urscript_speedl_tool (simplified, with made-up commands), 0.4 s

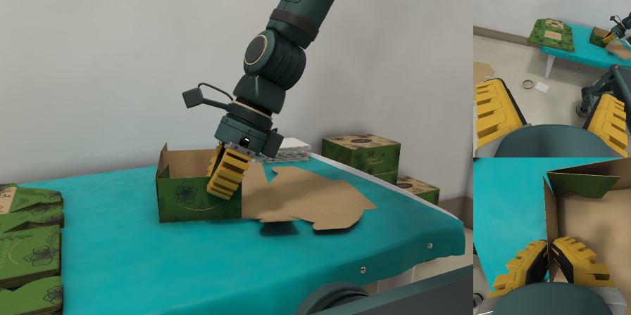R -28 200 538, -42 89 -17, -20 9 97, 0. L -140 32 -147, -34 39 85, 92 -5 39, 87. Camera 604, 0 28 96, 100 1 0

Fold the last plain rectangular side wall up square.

right: speedl(in_tool([-0.003, 0.027, -0.003, 0.46, 0.05, 0.22]), a=5)
right: rq_move(255)
left: speedl(in_tool([0.000, 0.000, 0.000, 0.00, 0.00, 0.00]), a=5)
left: rq_move(1)
